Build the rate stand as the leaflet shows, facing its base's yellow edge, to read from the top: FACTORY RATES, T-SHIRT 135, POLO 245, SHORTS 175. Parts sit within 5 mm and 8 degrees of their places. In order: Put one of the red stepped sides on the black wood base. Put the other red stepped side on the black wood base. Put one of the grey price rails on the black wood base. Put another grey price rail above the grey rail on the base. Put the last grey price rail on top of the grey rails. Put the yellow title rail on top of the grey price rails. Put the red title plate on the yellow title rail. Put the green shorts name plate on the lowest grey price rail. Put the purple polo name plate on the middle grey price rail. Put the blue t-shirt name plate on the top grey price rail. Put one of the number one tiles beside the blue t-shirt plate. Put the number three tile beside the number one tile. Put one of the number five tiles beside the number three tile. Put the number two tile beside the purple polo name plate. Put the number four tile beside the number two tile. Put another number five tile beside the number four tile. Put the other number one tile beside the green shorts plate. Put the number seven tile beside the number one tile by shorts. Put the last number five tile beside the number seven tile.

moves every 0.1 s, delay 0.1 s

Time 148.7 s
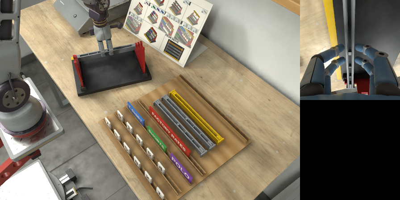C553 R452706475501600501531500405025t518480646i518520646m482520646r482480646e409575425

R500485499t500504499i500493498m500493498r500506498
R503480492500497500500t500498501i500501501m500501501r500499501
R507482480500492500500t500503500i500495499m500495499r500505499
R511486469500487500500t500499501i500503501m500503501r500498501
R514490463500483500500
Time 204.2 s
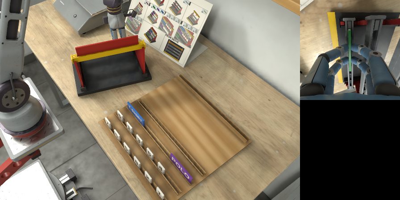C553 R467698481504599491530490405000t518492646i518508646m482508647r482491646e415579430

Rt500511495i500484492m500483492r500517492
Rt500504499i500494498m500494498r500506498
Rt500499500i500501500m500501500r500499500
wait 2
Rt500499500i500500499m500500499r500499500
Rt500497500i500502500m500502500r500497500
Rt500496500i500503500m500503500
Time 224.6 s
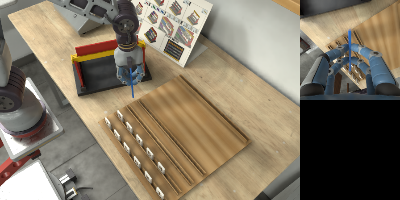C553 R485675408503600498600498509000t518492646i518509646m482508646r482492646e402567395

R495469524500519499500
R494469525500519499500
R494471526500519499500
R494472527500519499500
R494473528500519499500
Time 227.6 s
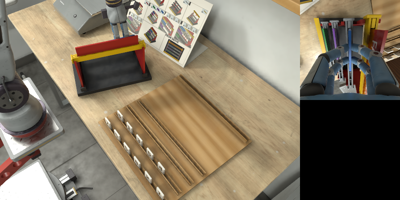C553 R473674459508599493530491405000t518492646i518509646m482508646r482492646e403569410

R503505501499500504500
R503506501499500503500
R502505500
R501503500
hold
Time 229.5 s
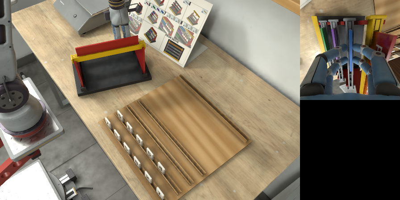C553 R474676459503600491530491405011t518487646i518514646m482513647r482487646e406570412

R501468497500492501500m500502500
R501463494500486501500t500499500r500499500
R502464487500483502500
R502469480500482502500
R504478473500481502500
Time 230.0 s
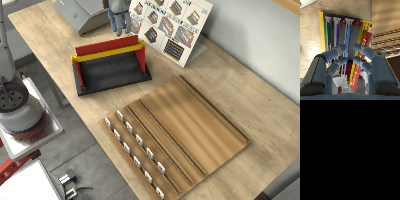C553 R474659455503600492550492414015t518485646i518515646m482515647r482485646e399568405

R504487467500481502500
R505497464500481502500
R504503463500481502500
R504509464500481501500
R504512465500481501500
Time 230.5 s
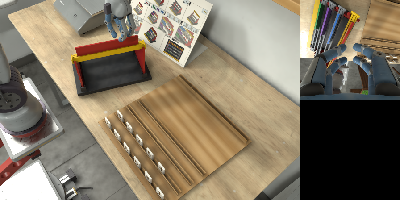C553 R477655437502600494578495437015t518485646i518515646m482515647r482485646e394566398

R504515465500481502500
R504517466500481502500
R504518467500481501500
R504519468500481501500
R504521468501481501500
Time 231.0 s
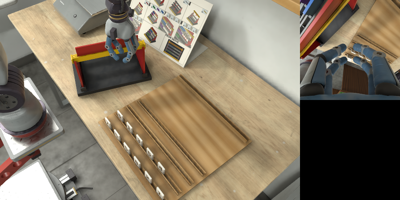C553 R479663420501600495594497465015t518485646i518515646m482515647r482485646e394566396

R504522469501481501500
R504522470500481500500
R504523470500481500500
R503524471500481501500
R503524471500481501500
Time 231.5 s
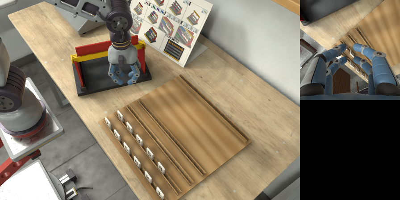C553 R481676402501600498600499503015t518485646i518515646m482515647r482485646e400567393

R503525472500481501500
R503526472501481500500
R503527474501481500500
R503527474500481500500
R503528476500481501500
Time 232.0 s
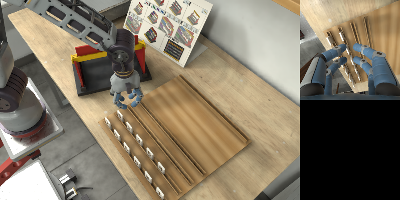C553 R483690387500600499592500538015t518485646i518515646m482515647r482485646e410569389

R503528478500483500500
R502526483500488500500
R501522488500492500500
R501514494
hold
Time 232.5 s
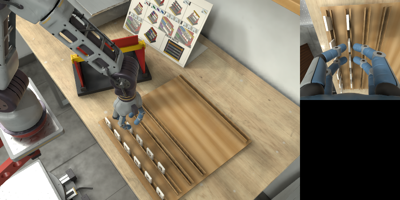C553 R484703378500600500581500558015t518485646i518515646m482515647r482485646e419573386

hold
hold
R499507501
R498514502
R499516501
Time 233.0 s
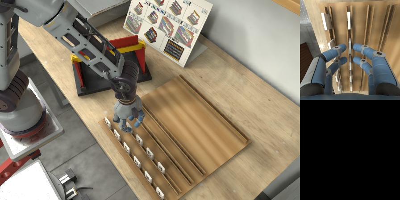C553 R484707378500600500581500559015t518485646i518515646m482515647r482485646e422574385

R499513500501500500500
R500508500
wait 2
Rt500501500m500498500r500501500
Rt500504500i500496500m500495500r500504500
Rm500495500
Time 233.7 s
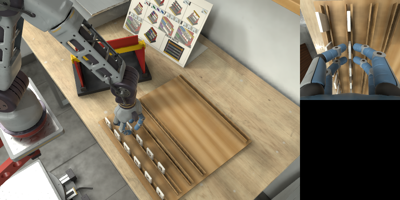C553 R484711378500600501581500559014t518485646i518515646m482515647r482485646e424575385

Rt500504500m500495500r500505500
Rt500504500i500496500m500495500r500505500
Rt500504500i500496500m500495500r500505500
Rt500504500m500495500r500505500
Rt500501499i500498499m500497499r500502499
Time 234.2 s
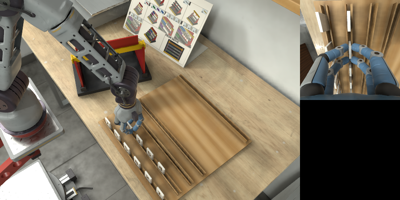C553 R484711378500600501581500559004t518491647i518510647m482507647r482492647e424575385

Rt500505497i500492496m500492495r500507496
Rt500509495i500486493m500486492r500513493
Rt500508497i500489496m500490495r500510496
Rt500507497i500490496r500509496
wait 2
R500489500
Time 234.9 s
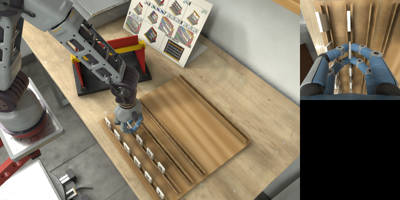C553 R484711378500600501581500559002t519492646i518509646m482505646r482494646e424575385

R499477502500502500500
R496468508500507499500
R494465515499513499500
R491464519499517499500
R490466522500519498500i500489495m500489495r500510495
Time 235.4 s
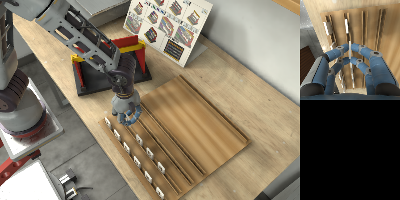C553 R482696382501600500588499547002t519492646i518509646m482505646r482494646e409569388

R489467523501519498500t500508497i500488495r500511495
R489467524501519498500t500509496m500488494r500512494
R490468524501519499500i500487494m500487494
R489468525501520499500t500510495i500486493m500486493r500513493
R489469526501520498500i500485493m500485493r500514493
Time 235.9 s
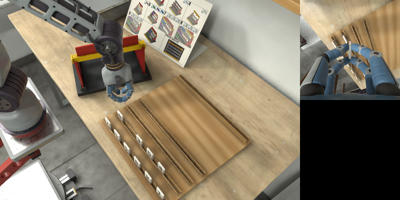C553 R476678395505600499599495513001t519492646i518509646m482505646r482494645e391565391

R488469527501519498500
R488471527501519498500
R488471527501519498500
R488472528502519498500
R488473529502519498500
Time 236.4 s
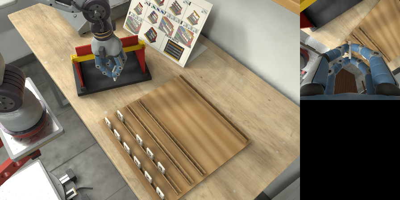C553 R469662410509600498597491477001t519492646i518509646m482505646r482494645e377565390

R487474530502519498500
R486476531502519498500
R485478533502519498500
R485480534502519499500
R485484535503519498500
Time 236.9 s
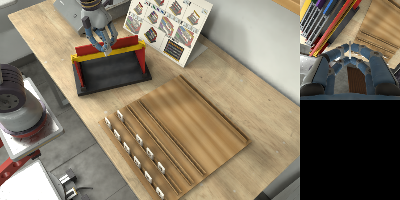C553 R462649427512599497582488445001t519492646i518509646m482505646r482494645e372565387

R484490536503519498500
R484499536503519498500
R485509535503519498500
R487521529503520498500
R490531522503519498500
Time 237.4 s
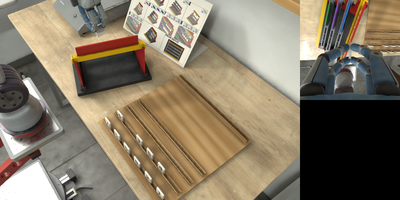C553 R454648446516599497557488419001t519492646i518509646m482505646r482494645e375565387

R493538515503519498500
R495539509503518498500
R498536504503513498500
R499530502502508499500
R499518501501504499500
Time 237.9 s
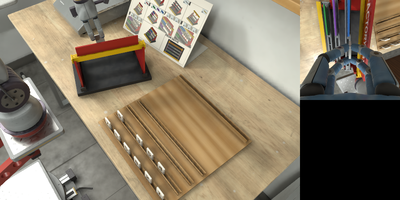C553 R451667451518598496530491405001t519492646i518509646m482505646r482494645e381565393

hold
hold
hold
R501503500501498500500
R501507501501496500500
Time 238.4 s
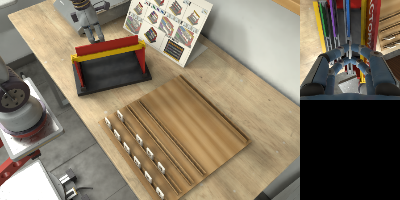C553 R451671452519598497529492405001t519492646i518509646m482505646r482494645e382565393

R500509501
R500508501
R498505500
R497503499
R500502500499500504500
